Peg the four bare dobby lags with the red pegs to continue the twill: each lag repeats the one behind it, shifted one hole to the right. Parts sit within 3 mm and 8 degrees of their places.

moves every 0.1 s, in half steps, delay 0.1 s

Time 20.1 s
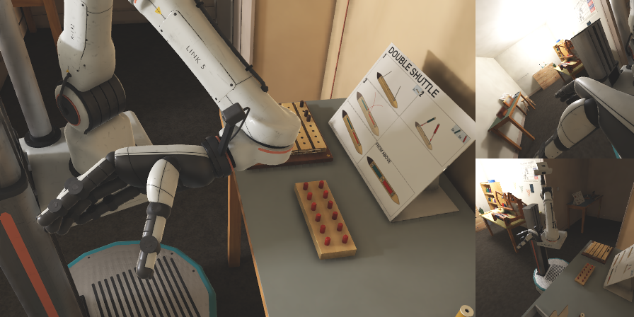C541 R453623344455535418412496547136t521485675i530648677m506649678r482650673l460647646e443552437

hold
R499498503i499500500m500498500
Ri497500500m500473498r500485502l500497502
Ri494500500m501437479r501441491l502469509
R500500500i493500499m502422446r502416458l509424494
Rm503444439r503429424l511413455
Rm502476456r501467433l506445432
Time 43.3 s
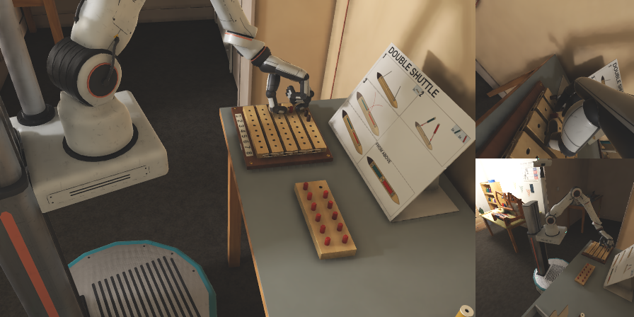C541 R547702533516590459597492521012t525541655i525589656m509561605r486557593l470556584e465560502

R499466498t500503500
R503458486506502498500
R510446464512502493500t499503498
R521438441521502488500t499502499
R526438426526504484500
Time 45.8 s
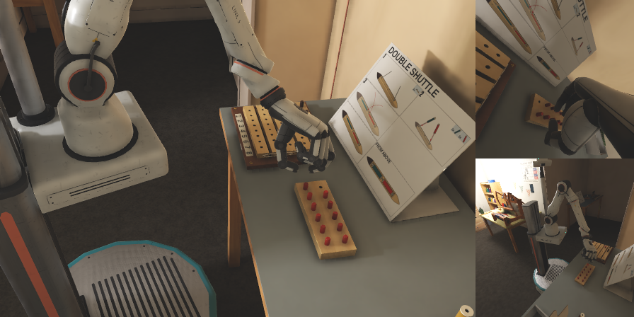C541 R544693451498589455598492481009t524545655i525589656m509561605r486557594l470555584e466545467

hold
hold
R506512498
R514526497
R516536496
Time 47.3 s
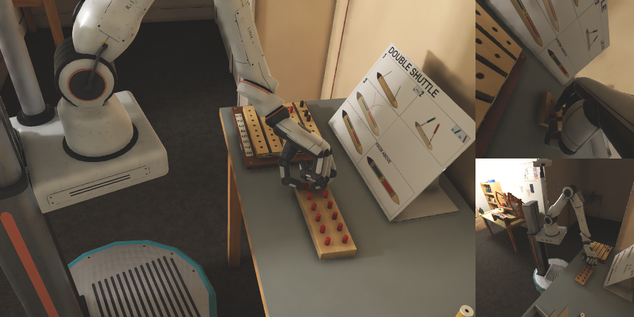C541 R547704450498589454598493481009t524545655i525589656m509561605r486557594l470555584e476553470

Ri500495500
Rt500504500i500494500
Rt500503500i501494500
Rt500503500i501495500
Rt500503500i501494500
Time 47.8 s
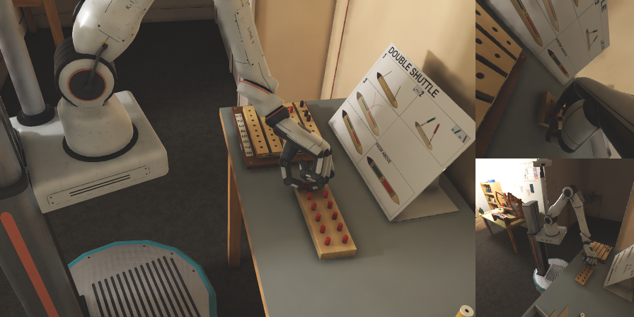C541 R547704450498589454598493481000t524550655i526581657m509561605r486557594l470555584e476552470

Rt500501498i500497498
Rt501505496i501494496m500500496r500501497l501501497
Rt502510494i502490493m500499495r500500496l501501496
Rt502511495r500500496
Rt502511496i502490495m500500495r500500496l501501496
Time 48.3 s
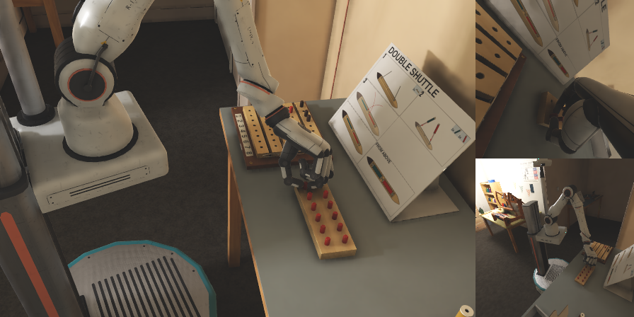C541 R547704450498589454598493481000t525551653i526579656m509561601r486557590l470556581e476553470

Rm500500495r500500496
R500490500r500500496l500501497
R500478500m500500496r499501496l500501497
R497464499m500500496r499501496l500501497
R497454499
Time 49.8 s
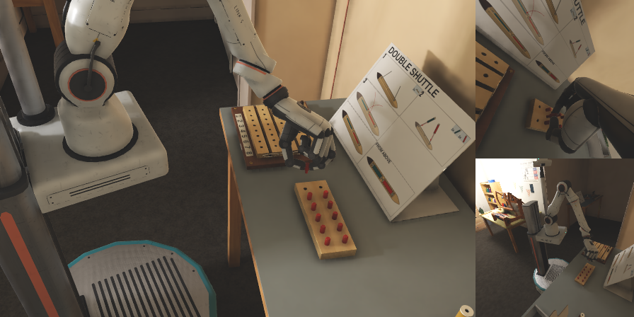C541 R547688457507593464597486481000t525552654i527579656m509564589r486560580l469559573e462543466

R493470556528500477500
R492470565530500476500
R492470576530500476500
R493472586527502480500
R494476598522504484500
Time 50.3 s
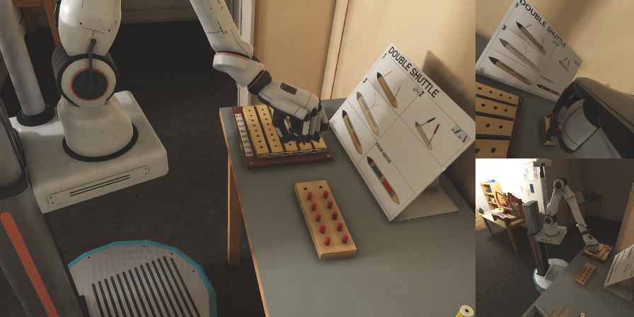C541 R546681476525596486593472476000t525552654i527579656m509564589r486560580l469559573e452539467

R496482604514506491500
R499496601501508504500
R503508595490508514500
R504516586482510521500
R503520571477510525500
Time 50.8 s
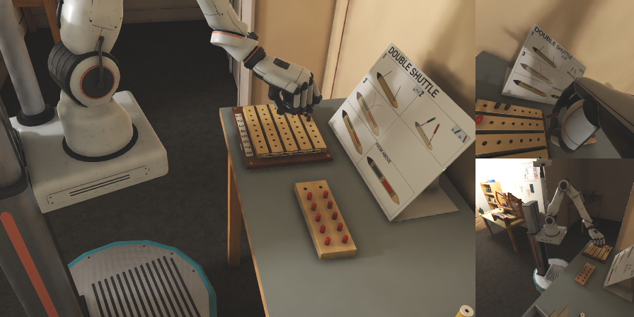C541 R545681502521596482591475468000t525552654i527579656m509564589r486560580l469559573e455543481

R503524565476510528500
R503526565476510528500
R503534561478510527500
R504542556479508525500
R501546538485506518500
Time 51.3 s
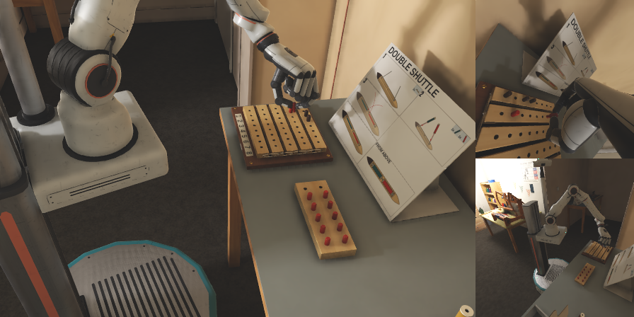C541 R545689518495592460592489463000t525552654i527579656m509564589r486560580l469559573e466559499

R499544520493502511500
R500528504
hold
hold
R499496496500500500500
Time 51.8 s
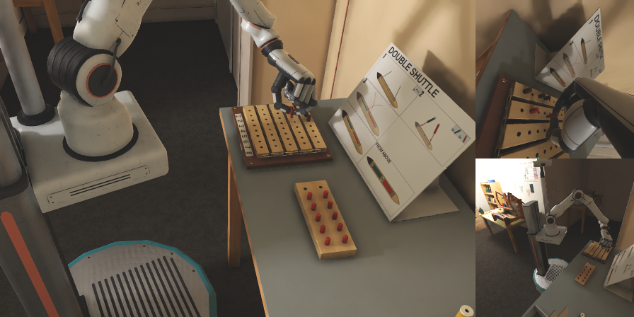C541 R545696521490590457592492462000t525552654i527579656m509564589r486560580l469559573e469565504

hold
hold
R510504503
R517510505
R515510499
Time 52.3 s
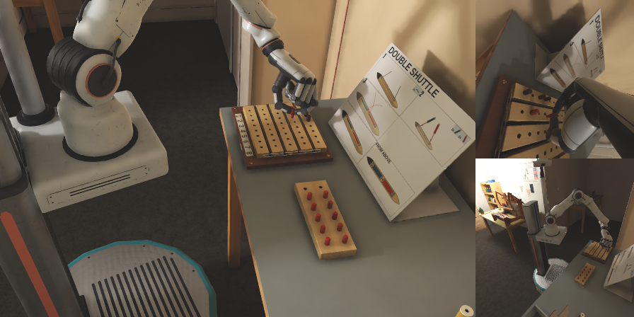C541 R546697522490590457592493462000t525552654i527579656m509564589r486560580l469559573e470567504

R505508492
R502506489
R500504489
R500504494
R499504498
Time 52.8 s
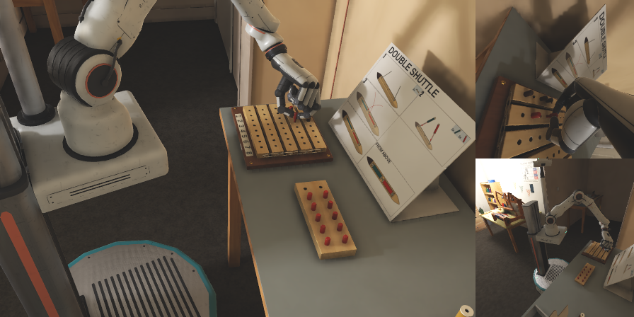C541 R547699520490590457592492462000t524552654i527579656m509564589r486560580l469559573e471568504

R499504498
hold
hold
R495494498
R492484496
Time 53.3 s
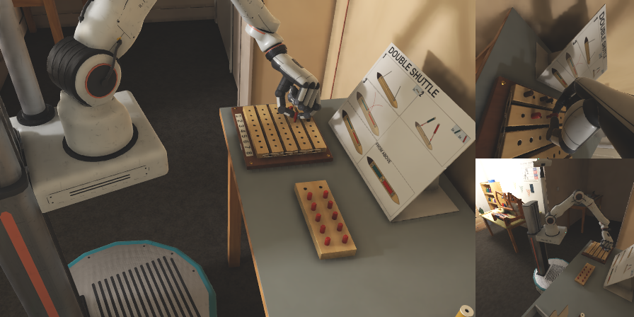C541 R547699520490590457592493462000t524552654i527579656m509564589r486560580l469559573e471567504

R487484499
R482488498
R489494498
hold
hold
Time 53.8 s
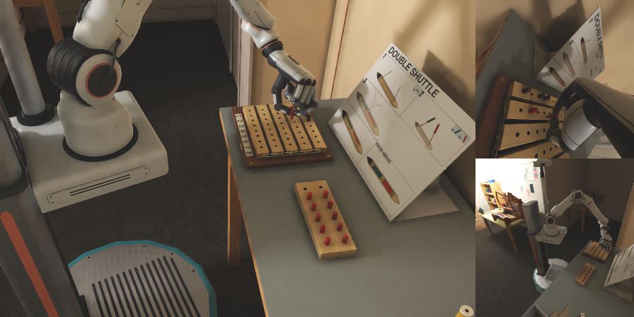C541 R545696520490590457592492462000t524552654i527579656m509564589r486560580l469559573e469565503

hold
R506502504
R514506510
R514508503
R505506492
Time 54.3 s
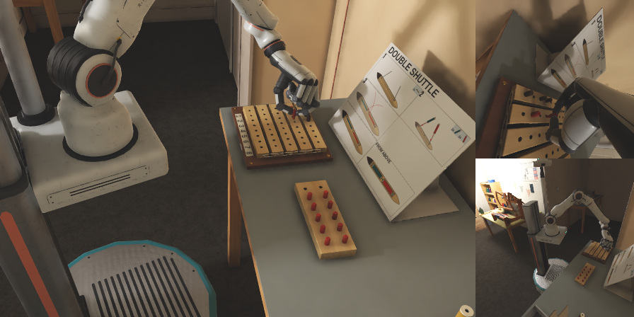C541 R547698521489590457592493462000t524552654i527579656m509564589r486560580l469559573e471567505

R501504487
R500504489
R500506494
R499506498
hold
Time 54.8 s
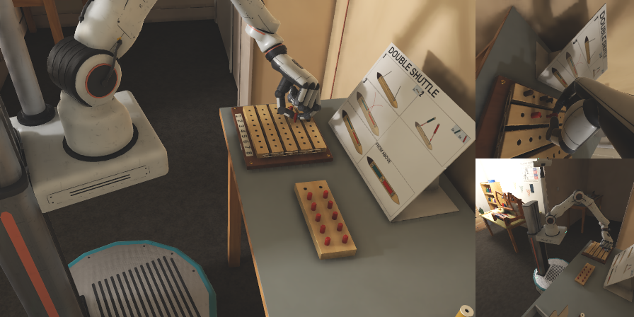C541 R547700520490590457592493462000t524552654i527579656m509564589r486560580l469559573e472568504

Rt503511495r499501499
hold
hold
R499508498
R499518498
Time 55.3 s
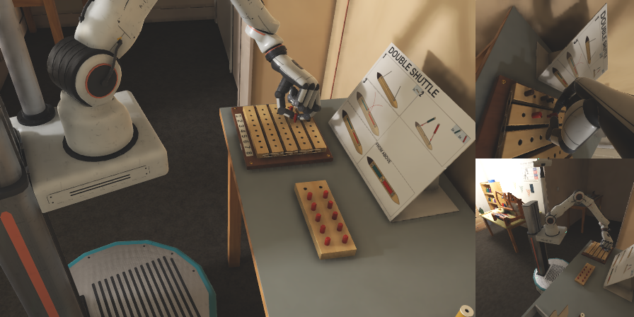C541 R547700520490590457592492462000t525552654i527579656m509564589r486561579l469559573e472568505

R499516498
hold
hold
Rt502508497i501492497
Rt500503499i500497499
Rt500499500i500501500
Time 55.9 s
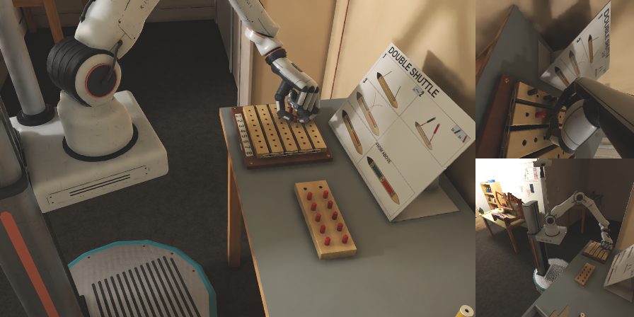C541 R548702520490590457592492462000t525552653i526579656m509564589r486561579l469559573e472569505

Rt500499500
Rt501498500i500502500
Rt501498500i500502500
Rt500494501i499507500m500499503r500499502l500499502
Rt500493501i499508500m500499508r501496504l500500504
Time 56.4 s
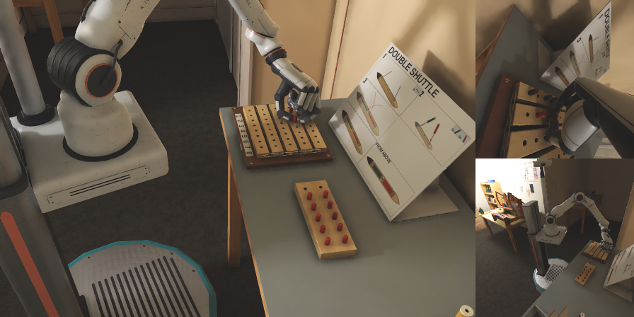C541 R548702520490590457592492462002t525549653i526582656m509564589r486561579l469559573e472570505

Rt500493501m500499508r500497509l500498504
Rt500494502i499502501m499500509r500499506l501497508
Rt500495502m499500508r500500504
Rm500499507r500500503l500501504
Rm500500503r500500503l501500503
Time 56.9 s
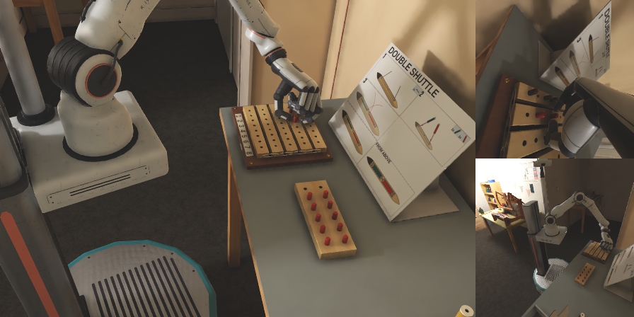C541 R548702520490590457592493462012t524543654i525589657m509562602r486557588l469556582e472570505

Rm500500503r500500503
Rt501498502r500500503
R497498497r500500503
R497490497t501499502l500500501
R499480496
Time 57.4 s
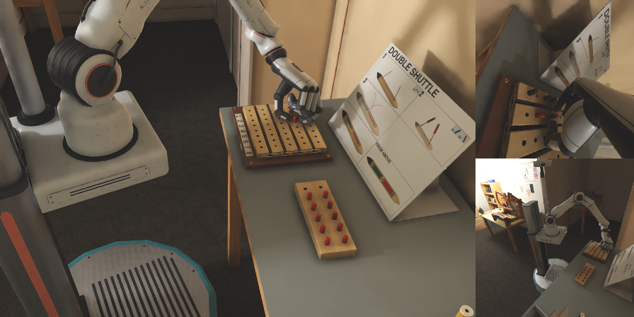C541 R547702520490590457592493462013t525541655i525589657m509562605r486557593l470556584e472569505

R501468497t500502500
R500462494501500497500t500504499
R500454477507498491500
R499450458515496484500
R498452443520494478500
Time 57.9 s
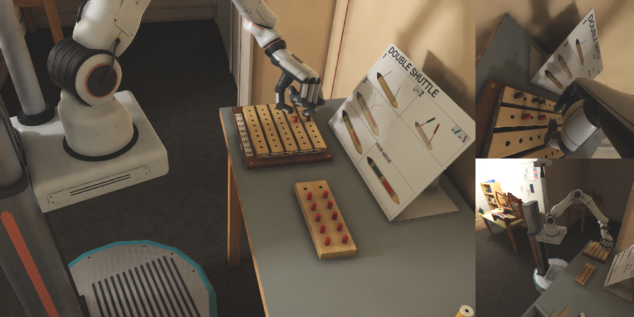C541 R548691516496593462592489463010t525544655i525589657m509562605r486557594l469556585e467559498

R499460434523492475500
R499470432523492475500
R499474432523494475500
R498476430523494475500
R498476424523492475500
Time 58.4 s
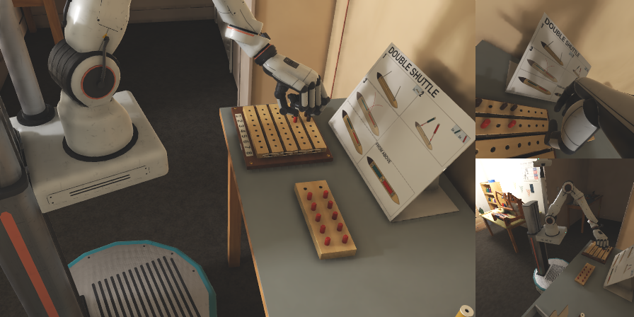C541 R550683499521597484591475466009t525545655i525589657m509562605r486557594l469556585e458544480

R501478410520492478500
R503480399515494482500
R506488395504498492500
R510496398493500505500
R512504410481502513500
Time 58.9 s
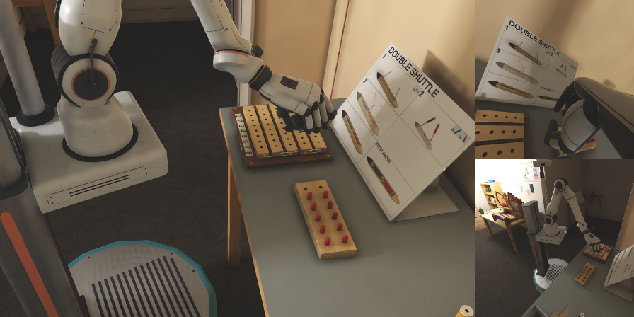C541 R551679474530595494590470469009t525545655i525589657m509562605r486557594l469556585e454539465

R511510421475504520500
R513512436472504523500
R512514445473504525500
R510516447473504525500
R510520447473504525500
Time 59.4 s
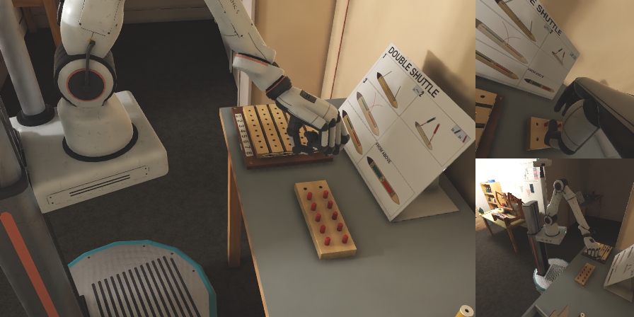C541 R554683455509595471594482472009t525545655i525589657m509562605r486557594l469556585e460541463

R509530450474504522500
R508536457475504520500
R505540468482504515500
R503536486
R499522496496500501500
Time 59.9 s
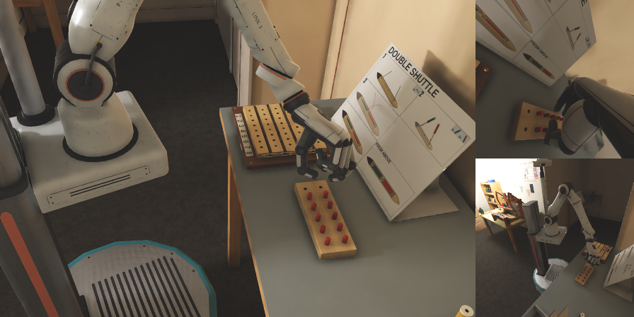C541 R555693444493589455595493471009t525545655i525589657m509562605r486557594l469556585e472548465

hold
hold
hold
R508512497
R515526494
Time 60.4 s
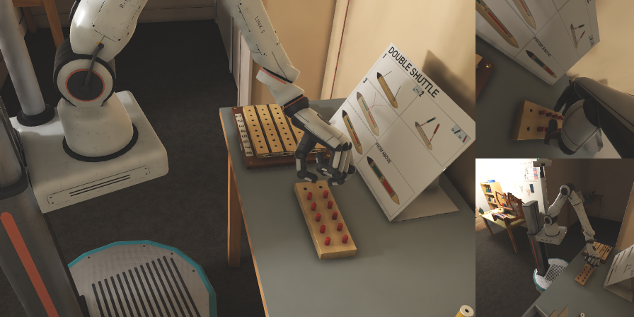C541 R556694444493589454596493472009t525545655i525589657m509562605r486557594l469556585e474550465

R517534494
R513532495
R505526496
R501518497
R499512498
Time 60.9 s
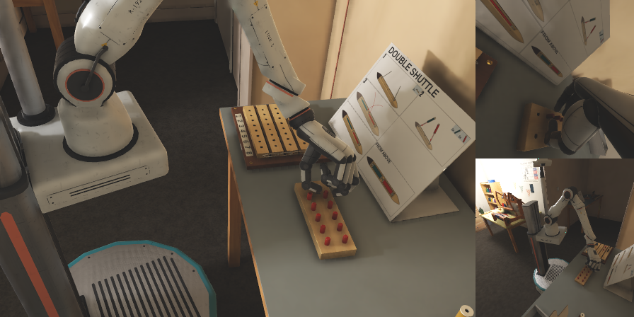C541 R559703443493589454596493472009t525545655i525589657m509562605r486557594l469556585e481556466

R498510501
R498506501
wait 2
R497498499t500501500i501497500
Rt500503500i501494500
Rt500504500
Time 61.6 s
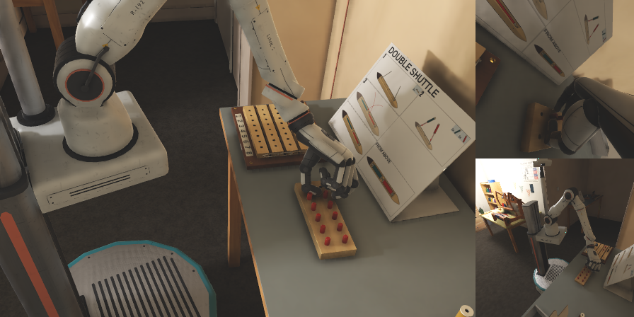C541 R559704443493589454596493472008t525545655i525588657m509562605r486557594l469556585e482557467

Ri500494500
Rt499503500i500494500
Rt499503500i500494500
Rt500504499i501494499
Rt501501498i501497498
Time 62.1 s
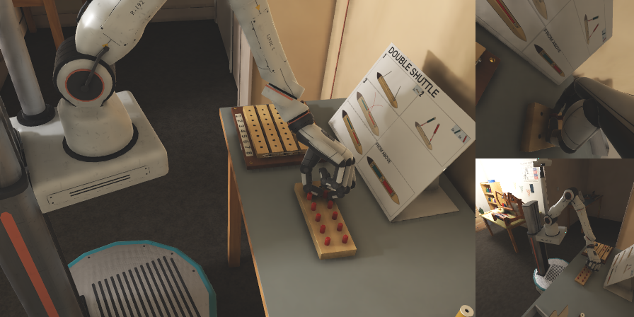C541 R559704443493589454596493472000t524549655i526580658m509562605r486557594l469556585e482557467

Rt501505497i501494496m500500497r500500497l501500497
Rt502510495i502490494m500499495r500500496
Rt501511495i502489494r500500496l501501496
Rt501512495m500500495r500500496l501501496
Ri502489494m500500495r500500496
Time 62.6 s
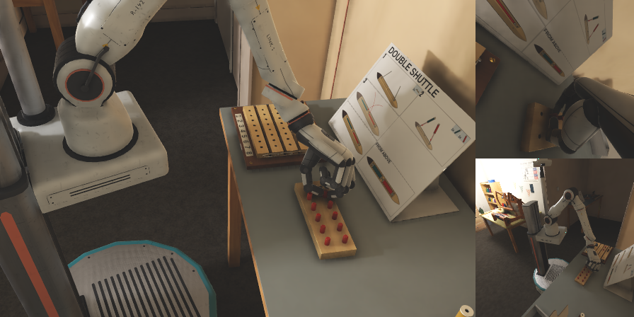C541 R559704443493589454596493472000t524551654i526578656m509561600r486557589l470557580e482557466

R498490501r500501496l501501497
R498478501m500500496r500501496l500501497
R497464499m500500496r500501496l500501497
R497456499
R499452498m500501496r499501496l500501497
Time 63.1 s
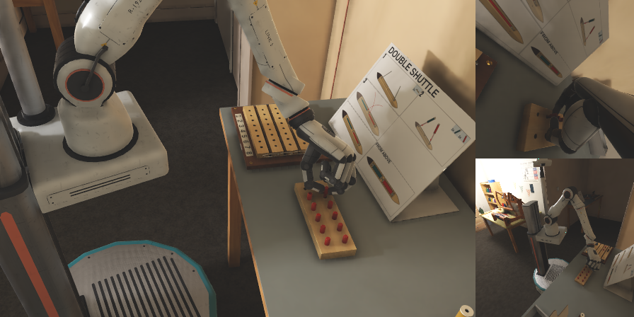C541 R559699443494589454596492472000t524551654i527578656m509561593r486558584l470558576e478553465

R500456500
R500472500
R497490499500500500500m500502498r500502499l500501498
hold
hold
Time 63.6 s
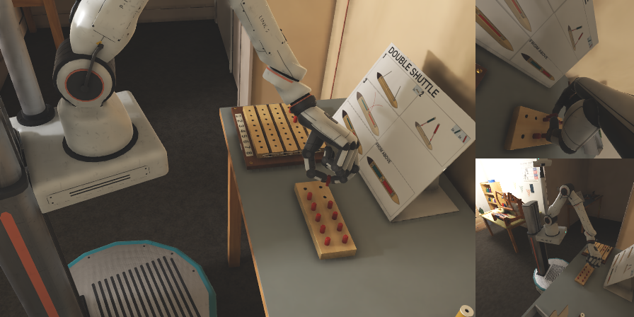C541 R559692443494589455596492472000t524551654i527578656m509564589r486560580l469560573e474549464

R495492510505496496500r499501499
R492484524511492490500
R488478536515488484500
R484476544518486480500
R483472551520484480500
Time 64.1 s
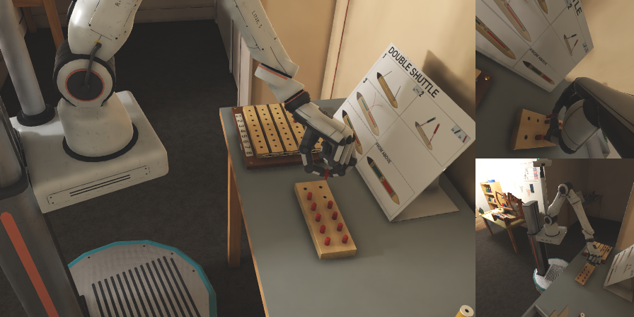C541 R558689449505592462596486477000t524551654i527578656m509564589r485561579l469560572e466544463

R481472558522482479500
R480472567522480479500
R478474574522478479500
R478476585519476482500
R479480593514476486500
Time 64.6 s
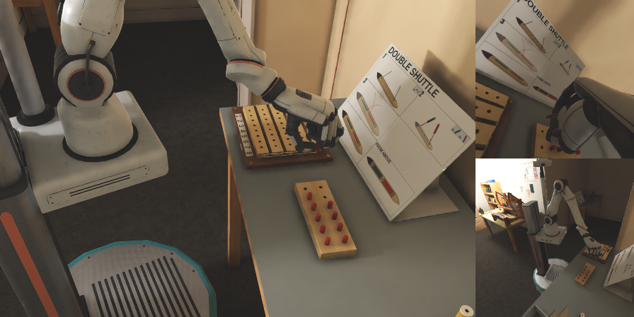C541 R554681469528594483595470491000t524551654i527578656m509564589r485561579l469560572e455539463

R480490601506478493500
R483500604496480500500
R488512594484484508500
R490520589476488515500
R491526580472492521500
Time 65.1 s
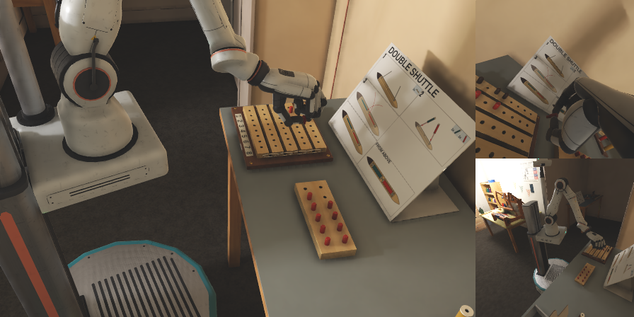C541 R549681495531594484595470509000t524551654i527578656m509564589r485561579l469560572e455541473

R489530574472492521500t503511496r500501500
R490538570471492519500
R491544563474494516500
R494546543483496513500
R495538517494498507500
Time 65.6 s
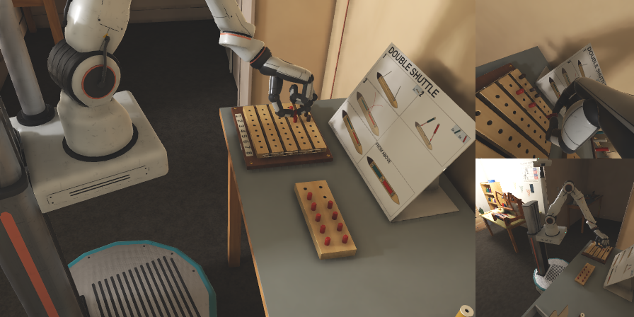C541 R546692513517590460598490520000t525551654i527578656m509564589r486561579l469560572e462550489

R497520503499498503500
R499504498
hold
R499498496
R499500498
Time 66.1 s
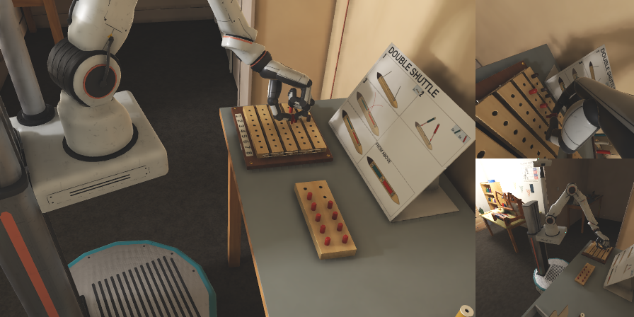C541 R546696514516590459598493521000t525551654i527578656m509564589r486561579l469560572e463552491

R510504503
R520508508
R518508502
R511508494
R505504492
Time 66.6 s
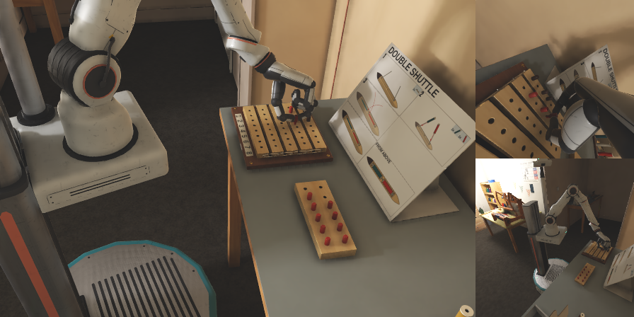C541 R549698515515590459598493521000t525551654i527578656m509564589r486561579l469560572e466554492

R506504493
R502504495
R499506498
hold
hold
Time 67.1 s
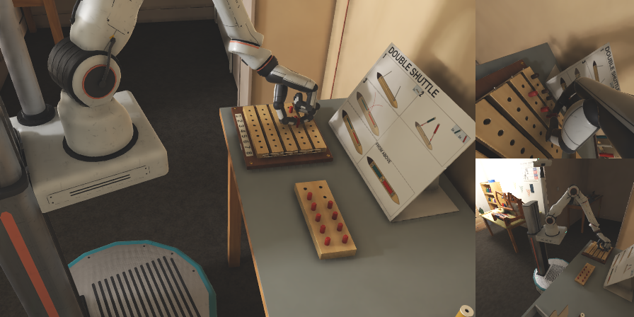C541 R550700514516590459598493521000t525551654i527578656m509564589r486561579l469560572e467555492

hold
R499500498
R499502498
R499502498
hold
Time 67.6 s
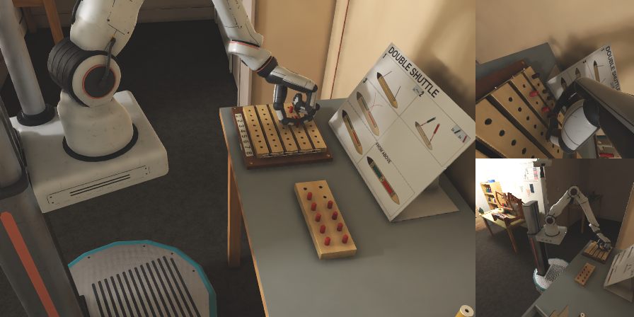C541 R550700514516590459598492521000t525551654i527578656m509564589r486561579l469560572e467555493

hold
R497506499
R497514499
hold
R499502496
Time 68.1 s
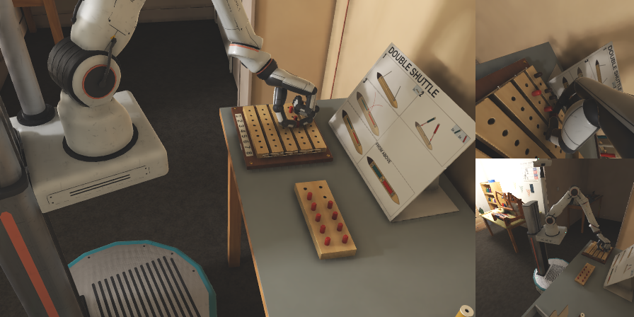C541 R550702514516590459598492521000t525551654i527578656m509564589r486561579l469560572e468557493

hold
hold
Rt502508496i501492496
Rt500503499i500497499
Rt500499500i500501500
Rt500499500
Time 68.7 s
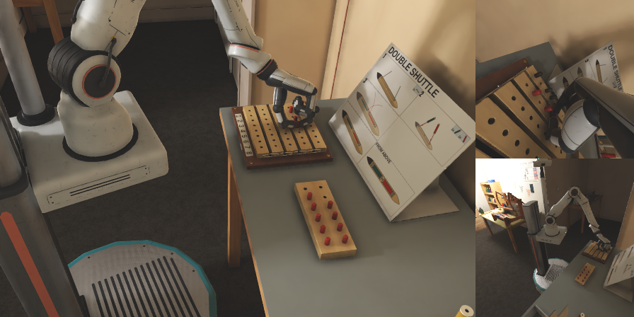C541 R550702514516590459598492521000t525551654i526579657m509564589r486561579l469560572e468557493

Rt500498500i500502500
Rt500498500i500502500
Rt500494501i499507500m500499503r500499502l500499502
Rt500493501i499509500m500499508r500500505l501496504
Rt500493501i499507500m500499508r500498505l500498506
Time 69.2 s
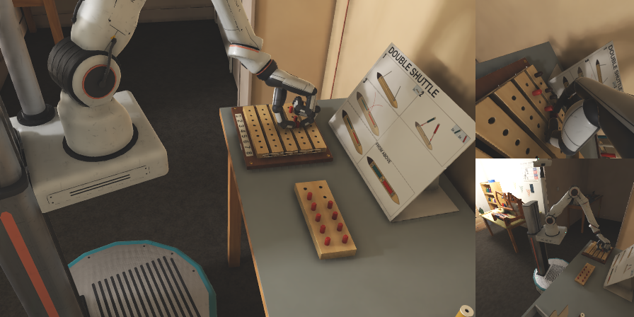C541 R550702514516590459598492521008t524546654i526586657m509563592r486560582l469558574e468557493

Rt500494501i499502500m500500509r500497509l501498508
R497500499m500499508l501499506
Rm500499507r500501505l501499505
Rm500500503r500500503
Rt501499501m500500502r500500503l501500502
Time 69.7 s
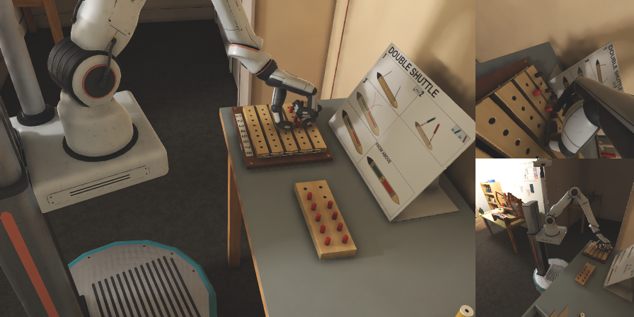C541 R550702514516590459598493521013t524541654i525589657m509562604r486559591l469556583e468557493

Rt501500501r500499502l501500502
R499498498r500499502
R499488498t501500501
R499478498t501501501
R500466496t500502500
R502458493503500497500t500503499
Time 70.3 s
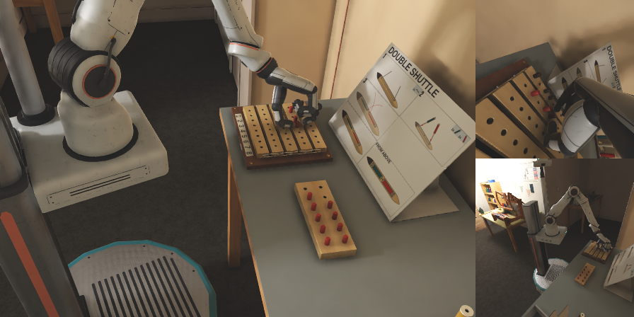C541 R550699514516590459598493521012t525542655i525589657m509562605r486557594l470556585e466554492

R509446473510502492500
R517436449519504487500
R526434431526506484500
R527442424530506483500
R526448420531506480500
